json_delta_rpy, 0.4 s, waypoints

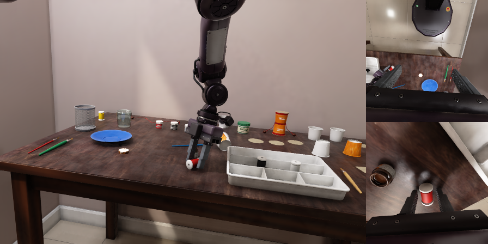R 523 -317 20, -19 18 -97, -68 -74 0, 41. L 303 -38 431, 0 0 -100, 0 100 0, 110. Camera -201 -389 317, 96 16 -24, 18 -98 7

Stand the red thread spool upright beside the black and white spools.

{"right": {"position": {"x": -1.7, "y": 1.2, "z": 0.5}, "rotation": {"roll": -1.5, "pitch": -1.6, "yaw": 0.0}, "grip": 0.49}, "left": {"position": {"x": -0.3, "y": 0.2, "z": 0.2}, "rotation": {"roll": 0.0, "pitch": -0.1, "yaw": 0.0}}}
